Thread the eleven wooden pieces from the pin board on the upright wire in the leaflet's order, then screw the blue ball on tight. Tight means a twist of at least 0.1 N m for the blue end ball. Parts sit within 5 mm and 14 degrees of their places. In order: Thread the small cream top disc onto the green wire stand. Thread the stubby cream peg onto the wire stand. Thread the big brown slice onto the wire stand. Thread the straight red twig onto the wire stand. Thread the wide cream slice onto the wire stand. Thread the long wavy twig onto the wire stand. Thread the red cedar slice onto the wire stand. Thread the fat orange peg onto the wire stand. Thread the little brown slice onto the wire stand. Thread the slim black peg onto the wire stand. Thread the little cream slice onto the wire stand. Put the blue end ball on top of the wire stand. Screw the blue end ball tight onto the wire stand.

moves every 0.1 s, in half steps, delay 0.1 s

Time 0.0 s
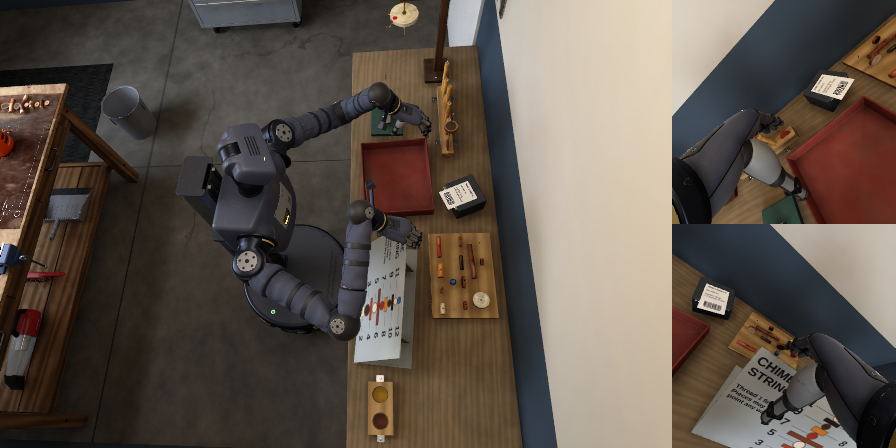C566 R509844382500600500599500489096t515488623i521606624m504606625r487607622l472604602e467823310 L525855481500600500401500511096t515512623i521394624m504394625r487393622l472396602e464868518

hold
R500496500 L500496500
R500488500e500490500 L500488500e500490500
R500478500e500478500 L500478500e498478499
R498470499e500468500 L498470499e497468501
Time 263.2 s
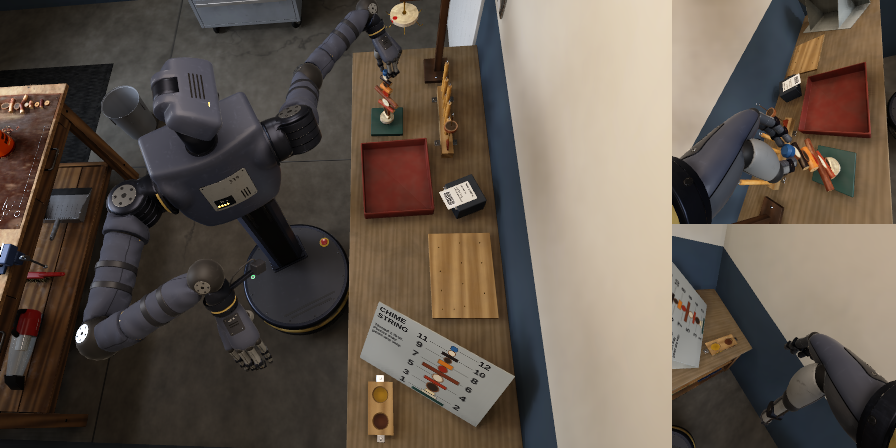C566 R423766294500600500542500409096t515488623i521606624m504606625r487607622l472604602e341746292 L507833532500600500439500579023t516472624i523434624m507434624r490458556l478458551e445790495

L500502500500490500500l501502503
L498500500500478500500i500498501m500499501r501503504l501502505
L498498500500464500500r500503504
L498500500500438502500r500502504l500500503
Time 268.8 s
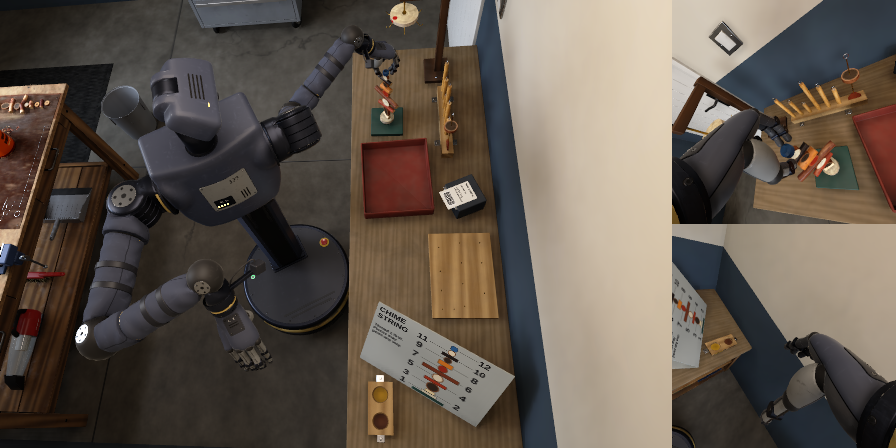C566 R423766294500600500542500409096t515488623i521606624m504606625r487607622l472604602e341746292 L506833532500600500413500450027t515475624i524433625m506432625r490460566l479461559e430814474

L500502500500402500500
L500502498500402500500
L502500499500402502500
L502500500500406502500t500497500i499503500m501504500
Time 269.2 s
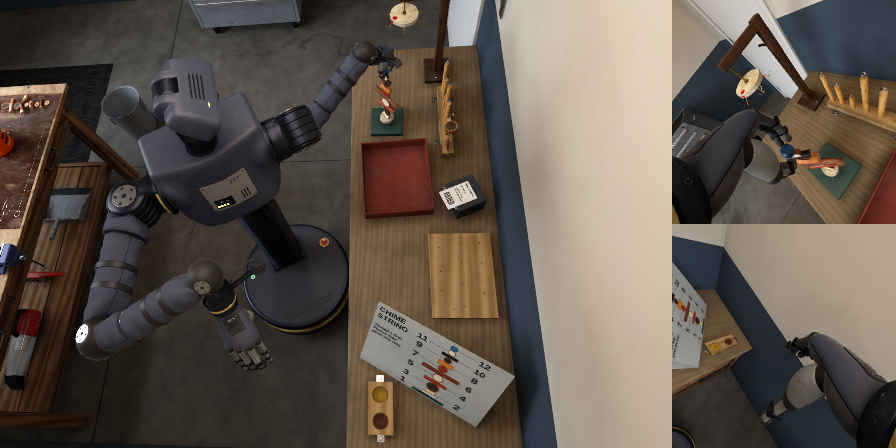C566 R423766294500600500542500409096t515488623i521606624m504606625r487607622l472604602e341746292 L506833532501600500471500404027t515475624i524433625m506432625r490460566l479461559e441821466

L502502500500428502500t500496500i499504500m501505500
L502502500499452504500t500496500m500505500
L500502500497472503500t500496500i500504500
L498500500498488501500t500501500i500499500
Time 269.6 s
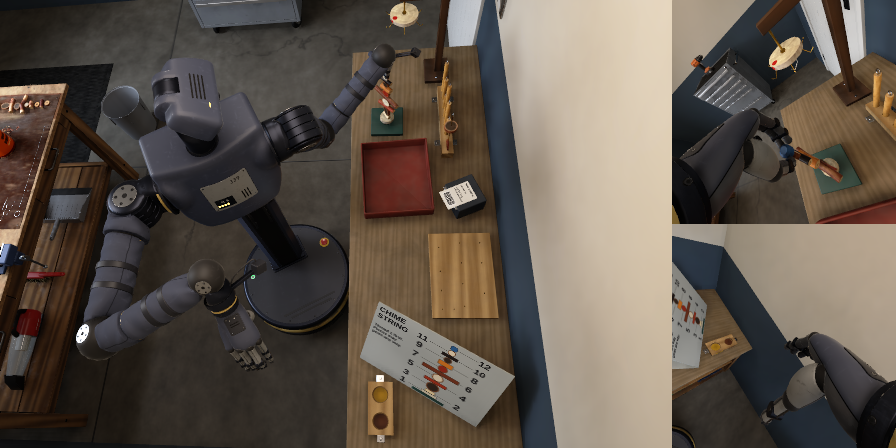C566 R424766294500600500542500409096t515488623i521606624m504606625r487607622l472604602e341746292 L507833533500600500511500401019t515471624i523437625m506437625r490460566l479461559e452822465

L498500500500498500500t500495499i500501500m500503499r500500499
L500500500500508500500t501490497i500503499m500505498r500500497l500499498
L500500498500522502500t501487496i499505498m500506497l501500497
L500500500500538500500r500500497l501499497
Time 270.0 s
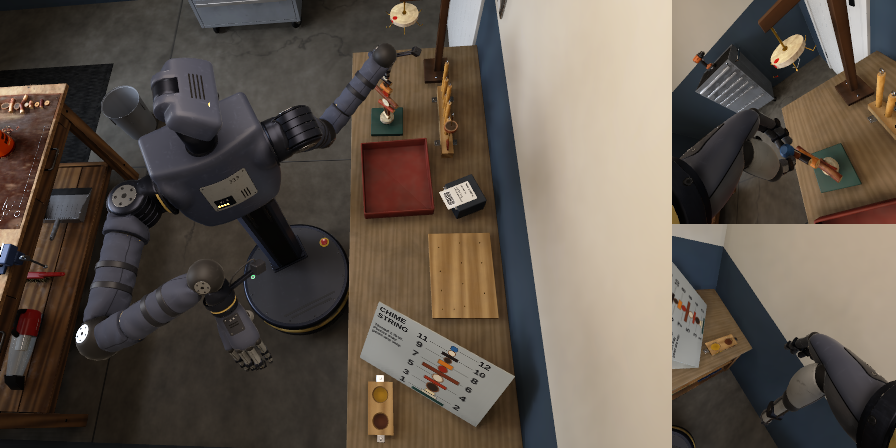C566 R423766294500600500542500409096t515488623i521606624m504606625r487607622l472604602e341746292 L506833532500600499505499400015t516469624i523438625m506438625r490460563l479461557e450822465

L500500502500564500500t500488497i499505499m500508497r500500497l501499497
L500498500500586500500t500490498i500504500m500506498r500500497
L500498500500596498500t500489497i500504499m500507498r500500497l500500498
L500500500499598498500t500488496i499505498r500500497l500500498
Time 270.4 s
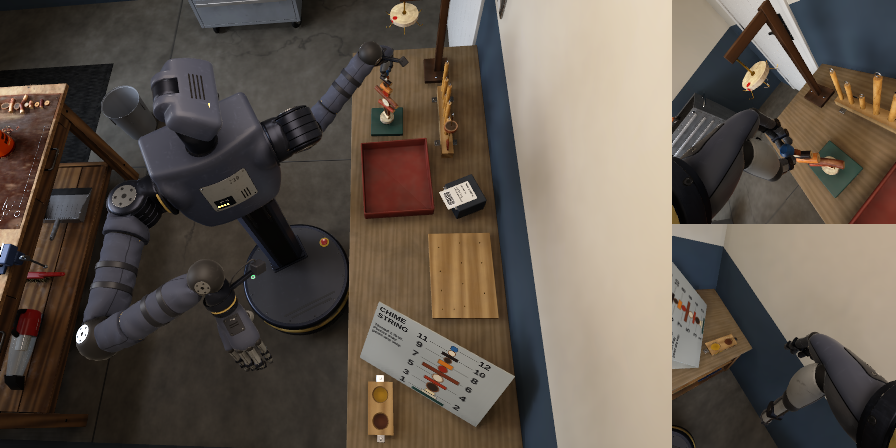C566 R423766294500600500542500409096t515488623i521606624m504606625r487607622l472604602e341746292 L506833532499600500448499415015t516469624i524439625m507439625r490460560l479460554e436819468

L500500500499598498500l500500498
L500500500499598498500i499504499r500499498l500499498e468460542
L500500500500598498500
L500500500500598498500e505454548
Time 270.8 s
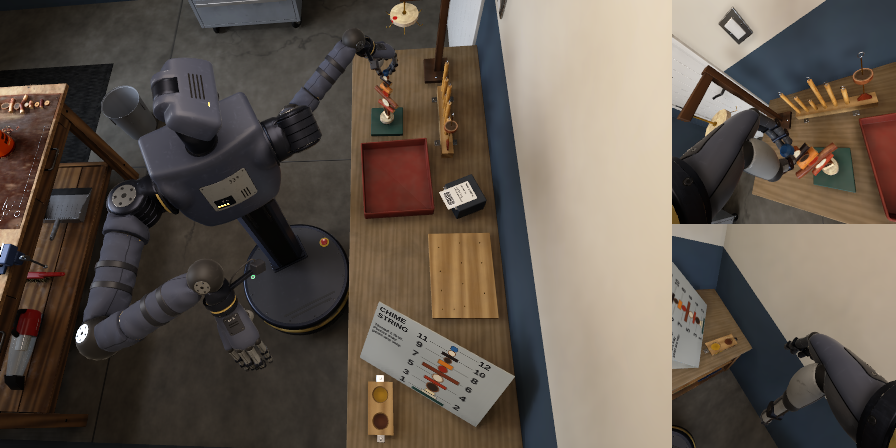C566 R423766294500600500542500409096t515488623i521606624m504606625r487607622l472604602e341746292 L506833532499600500404499473015t516469624i523439625m507439625r491459557l479459552e428810477

L500500500498598500500m499507497r499499499l500499499
L502500500498598500500
L502500500500598498500
L502498500500594498500t498488497r500498499e563446546
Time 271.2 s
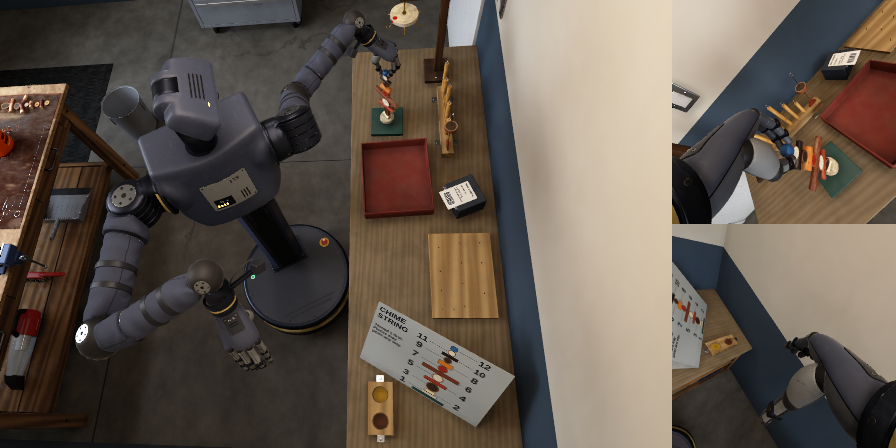C566 R423766294500600500542500409096t515488623i521606624m504606625r487607622l472604602e341746292 L506833533500600500411500546014t517469624i523439625m506440625r490458556l478458551e436798489

L502498499500574500500
L500498498500548500500t498491498i500504499m500504498r500499500
L500498498500528500500t499497499i500501500m500501500r500501500
L500498498500514500500t500501500i500499500m500499500
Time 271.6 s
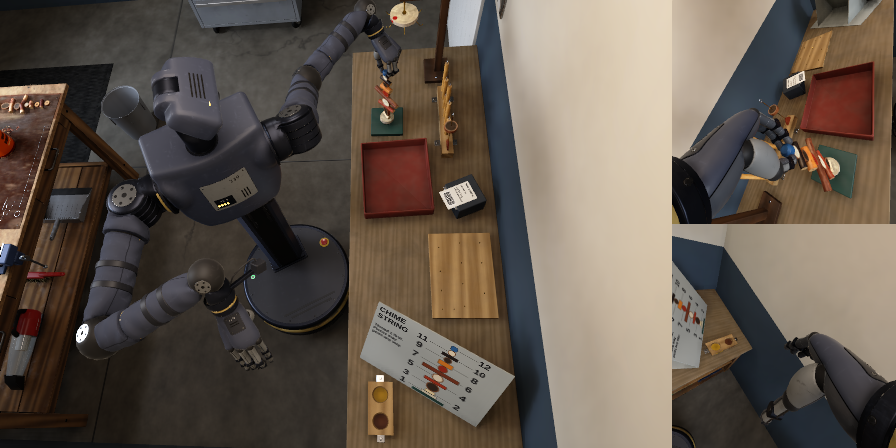C566 R424766294500600500542500409096t515488623i521606624m504606625r487607622l472604602e341746292 L506833533501600500437501578015t518469624i523438625m506440625r490457556l478458551e444791494

Lt500502500i500498500m500497500r500501500
L500500500t500502500i500496500m500496500
Lt500502499m500496500
hold
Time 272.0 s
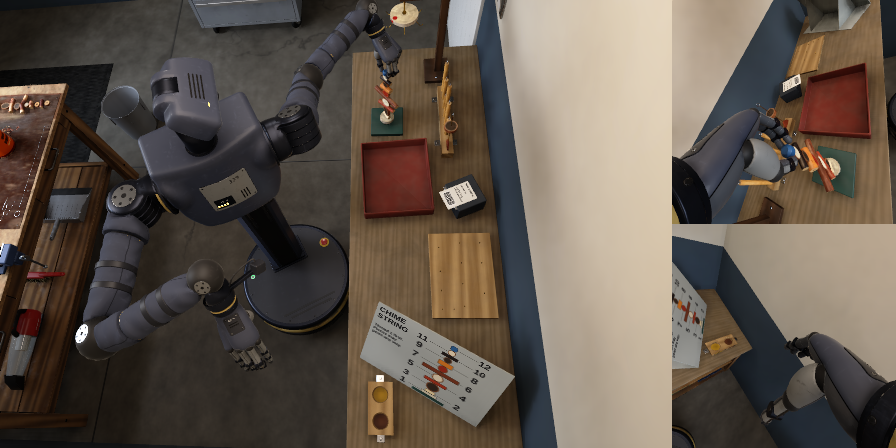C566 R423766294500600500542500409096t515488623i521606624m504606625r487607622l472604602e341746292 L507833532501600500439500579022t518472624i523435625m506436625r490458556l478458551e445790495

Lm500498500r500500501l500500501
Lt498501500i500499500m500497500r500502503l500501503
L498500500500492500500t498501501i500498500r500501506
L498500500500476500500t498502501r500501504l501502505
L500500500500452502500m501499500l500500503
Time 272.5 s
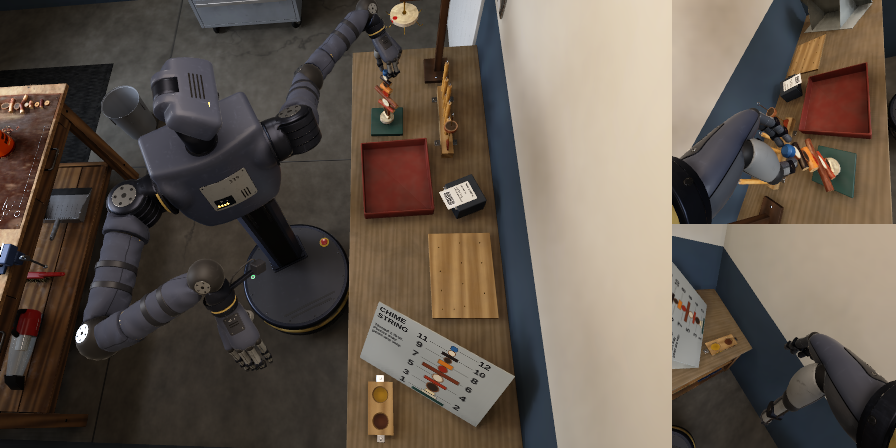C566 R423766294500600500542500409096t515488623i521606624m504606625r487607622l472604602e341746292 L507833532500600500435500576026t516474624i523433625m506432625r490460561l478459554e443792494

L500500500500428502500r500500502l500500503
L498500500500414500500l500500502
L498500500500408498500r500500502e448558449
L500500498500408500500r500500502l500500501
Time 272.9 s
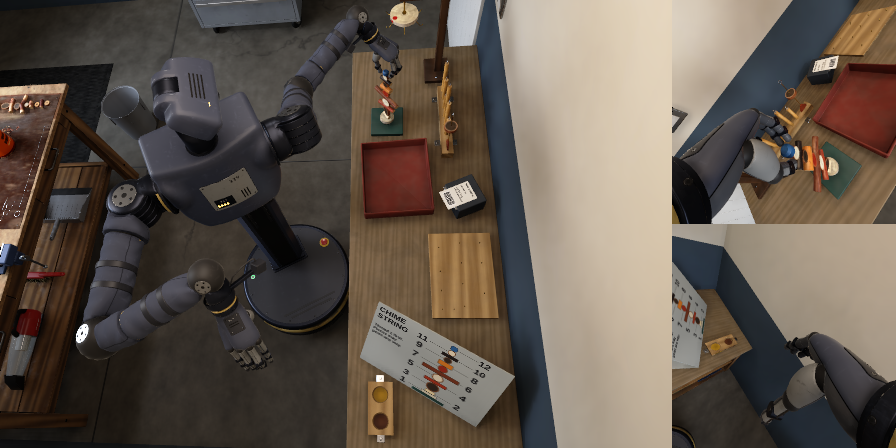C566 R423766294500600500542500409096t515488623i521606624m504606625r487607622l472604602e341746292 L506833533499600500404499529028t516475624i523432625m507432625r490460563l478460558e432802485

L500500498500408500500r500500502l500500501
L502500499500420500500r500500502e485538457
L502500500500442500500
L500500500500466500500l501501501
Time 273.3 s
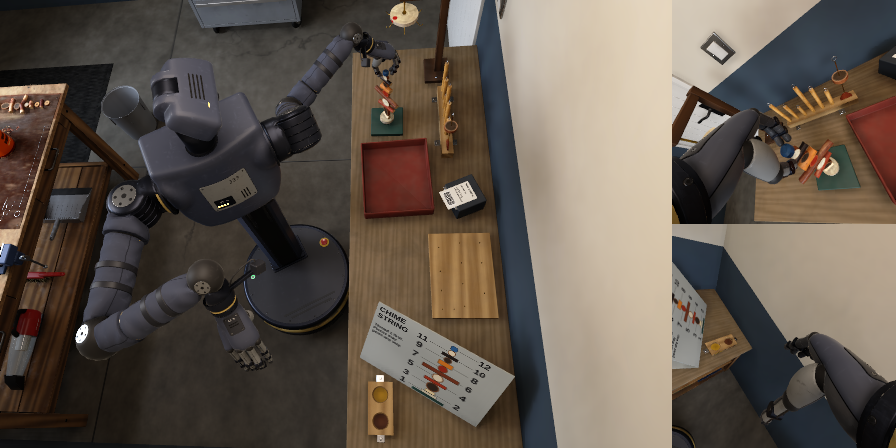C566 R423766293500600500542500409096t515488623i521606624m504606625r487607622l472604602e341746292 L507833532500600500406500466028t516475624i523432625m507432625r490460566l478460559e428811476

L498500500500486500500
hold
hold
hold
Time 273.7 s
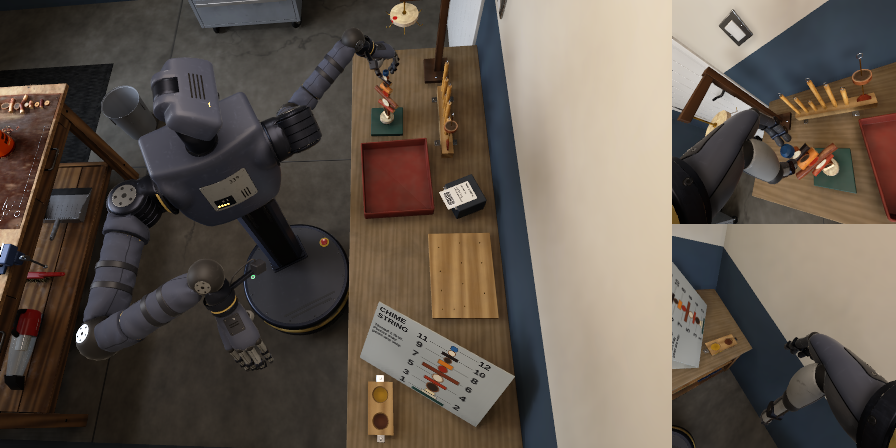C566 R423766294500600500542500409096t515488623i521606624m504606625r487607622l472604602e341746292 L506833532500600500410500456028t516475624i523432625m507432625r490460566l479461560e428811475

L500500500
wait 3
Lt499495500i500504500m500504500
hold
Lt500495500i500504500m500504500
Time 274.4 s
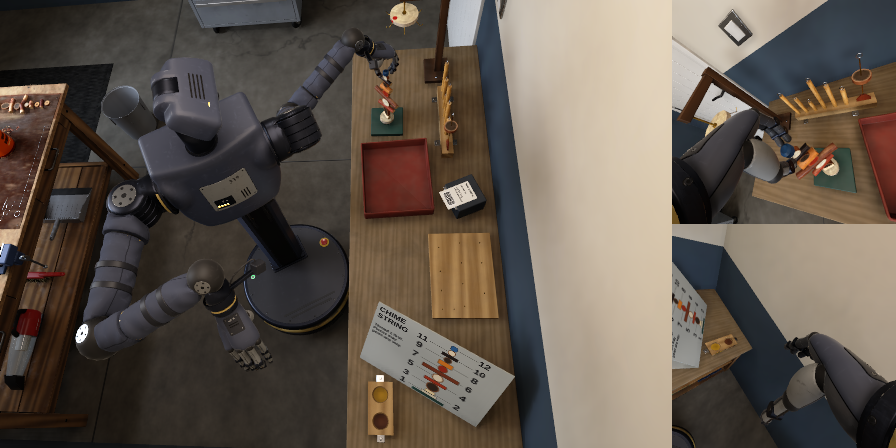C566 R423766294500600500542500409096t515488623i521606624m504606625r487607622l472604602e341746292 L506833532500600500410500457021t515471624i523435625m507435625r490460566l479461560e428811475

Lt500496500i500504500m500504500
Lt500498500i500504500m500504500
Lt500501500i500502500m500502500
Lt501487496i499505498m499505498r500500499l500500499
Lt503474490i498510496m499510495r500500497l500500497
L500500500t504466485i498515494m499514493
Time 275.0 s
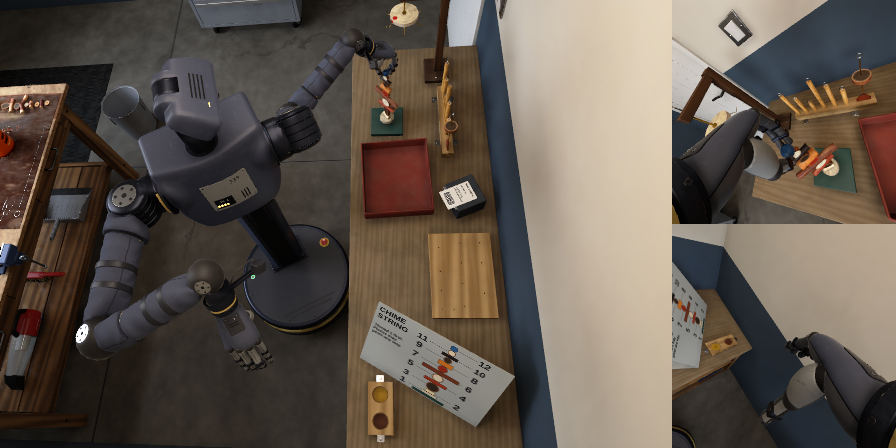C566 R423766294500600500542500409096t515488623i521606624m504606625r487607622l472604602e341746292 L506833532500600500410499457014t515468624i523439625m506439625r490460565l479461558e428811475

Lt504468486r500500497l501500497
L502498500500510500500m499514493r500500497
L502500500500526500500r500500497l501499498
L502500500500544500500i497515494r500500497l500500498
